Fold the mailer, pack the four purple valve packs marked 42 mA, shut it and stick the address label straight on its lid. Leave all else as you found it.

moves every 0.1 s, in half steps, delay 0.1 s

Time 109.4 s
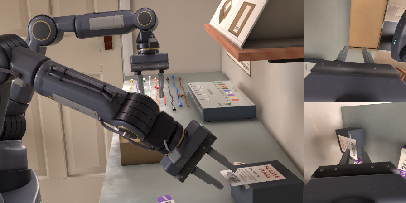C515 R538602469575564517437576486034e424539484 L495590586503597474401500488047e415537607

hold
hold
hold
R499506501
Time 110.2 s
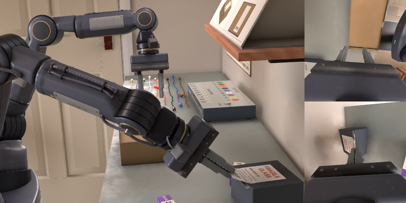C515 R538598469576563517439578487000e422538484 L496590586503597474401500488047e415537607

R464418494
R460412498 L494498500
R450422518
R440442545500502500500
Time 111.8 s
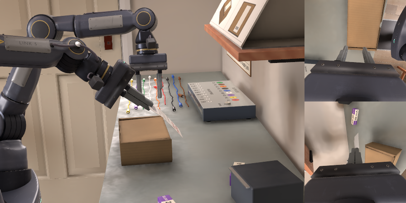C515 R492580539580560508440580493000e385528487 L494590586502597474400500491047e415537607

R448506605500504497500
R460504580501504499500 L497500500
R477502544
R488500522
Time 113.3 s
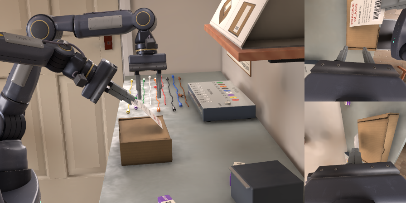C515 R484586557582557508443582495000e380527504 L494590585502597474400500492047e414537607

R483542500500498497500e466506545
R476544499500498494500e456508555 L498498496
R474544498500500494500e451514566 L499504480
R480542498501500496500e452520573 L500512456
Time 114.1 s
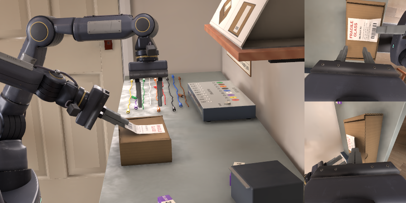C515 R478600556584553509447585494000e365532525 L495595568502597475400500491047e417538599

R499500499 L500536434499498499500e508508463
L498538468
L497530492
R497498500500500500512 L497520497
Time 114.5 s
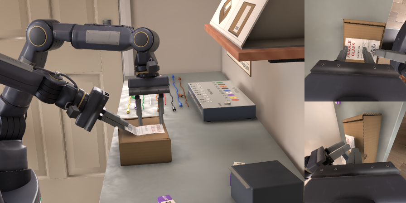C515 R478601556584553509447585494000e365532524 L495603556503597474401500489047e418539594

L497510500
hold
hold
hold
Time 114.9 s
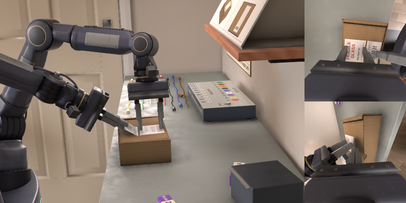C515 R478601556584553509447585494007e366532524 L495604556504597474401501489047e418539594

hold
hold
R493496499
R487496499e484504502
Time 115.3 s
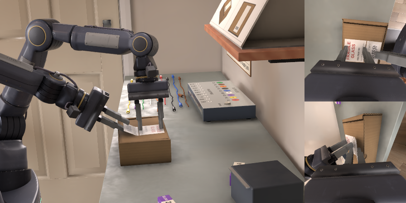C515 R478601556584553509447585494012e365532524 L495604556504597474401501489047e418539594

R480498498
R474500498
R462498497e466506481
R453492494500500503518e461504466
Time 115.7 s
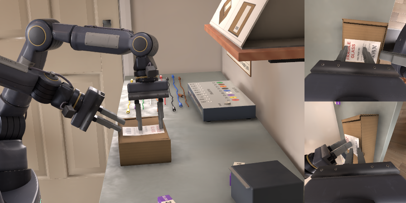C515 R474601556584553509447585494012e359533523 L495604556504597474401501489047e418539594

R452478496499500507500e469498443 L493496499
R457468495499500510540e483494434 L487486499
R467470497497498509540e496492438 L484484499
R477478495497496506527e506492448 L486492500
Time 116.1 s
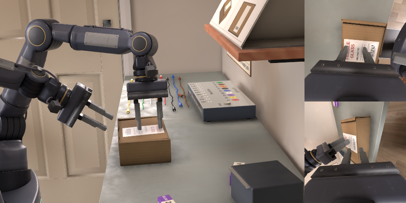C515 R464596555581558509443582494040e355532510 L493602556503597474401501489047e417538594

R479500493493496510500e542482430 L489500500
R476506494490496513500e600474386 L490500499
R484482493496496504500e635484358 L490500499
R491464495500496497500e607502384 L490500499
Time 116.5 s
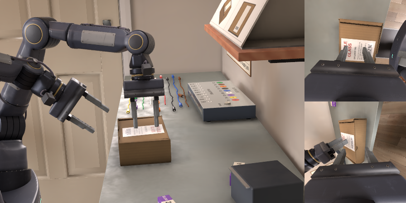C515 R460595554576564509437577487060e373528488 L491602556503597474401500489047e415537595

R489470495500496500500e562510429 L489498500
R487486488490484507500e562516432 L489504500
R495496473478466515500e582532407 L494514500
R506502459469452518500e575544406 L499516499
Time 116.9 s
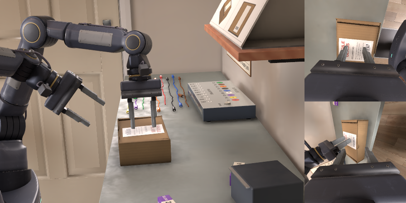C515 R458590550572568515437573473060e390533470 L489604556503597474401500490047e414537595

R509502453467448518500e543542422
R506502456465446519500e514530450 L496500499
R506502453464444521500e496520469 L492488500
R506500450464444521500e494510483 L483486498
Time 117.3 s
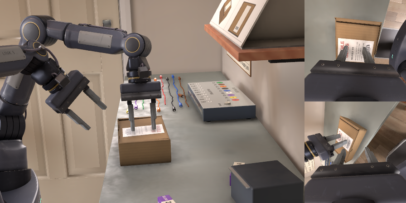C515 R460591541557580521444556439060e395540457 L489604556503597474401501489047e413537595

R504500452465444519500 L472490498
R504500452464444518500e496492510 L473504499
R506500453464446518500e488482527 L486516500
R507500449464446521500e476468552 L496516502
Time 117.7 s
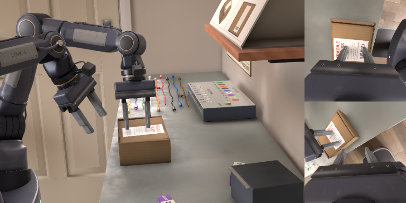C515 R462591530536591517470529409060e394539458 L485603555503597474401500490047e410535596

R506500448465446519500e457452589 L499506501
R506498453468450516500e449448609 L499492501
R505498466476462513500e464460601 L497470503
R502498480485476507500e482478568 L492450512501488501513
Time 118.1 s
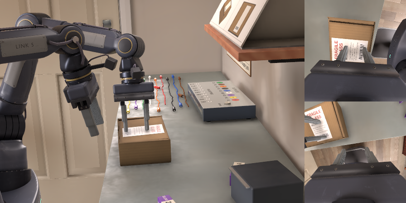C515 R464591520520598505503505400060e386530477 L485603555503597474401500490047e410535597

Re494492530 L481446529501470501500
L470460546501454501500
R497498500 L462476560501442501500
L458490568502434504500
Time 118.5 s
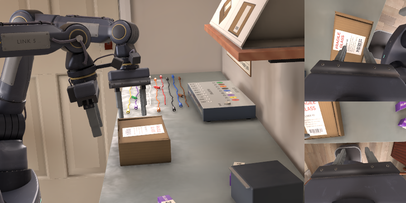C515 R464591518517598502510500400060e385529481 L480594562508597477406500465060e399530602

L455494570502432504500
L455494573504430504500
L457494572504430504500
L454494572503430503500
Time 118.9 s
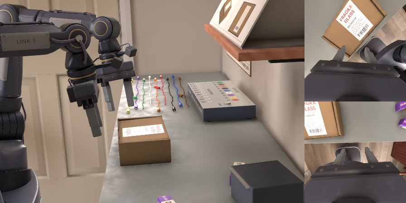C515 R464591518517598502510500400060e385529480 L471593577516598485435499424060e386528611

L455494570503434503500
L457494569503434506500
L455494570503432506500
L458494562503440503500
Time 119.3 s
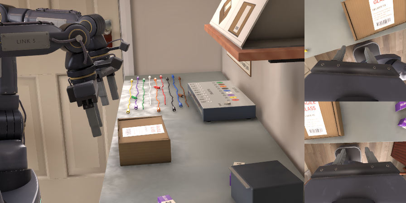C515 R464591518517598502510500400060e385529481 L462592592518598495479499402060e376529622

L467496546501454501500
L479496527501472501500
L490498513501486501500
L496498504
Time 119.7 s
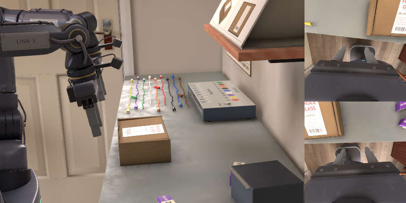C515 R464591518517598502510500400060e385529480 L456591601518598501509500400060e372531628

hold
L497498500500500500500
hold
hold
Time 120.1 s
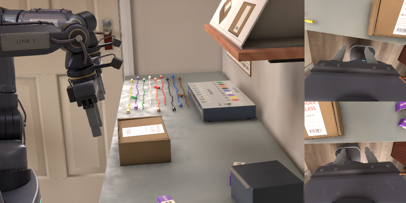C515 R464591518517598502510500400060e385529480 L456591601517598502510500401060e372531628

hold
hold
L499498499
hold
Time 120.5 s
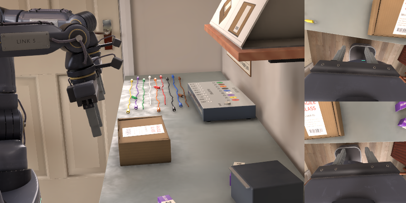C515 R464591518517598502510500400060e385529480 L456591601517598502510500400060e372531628

hold
L499500499
hold
hold
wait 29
done
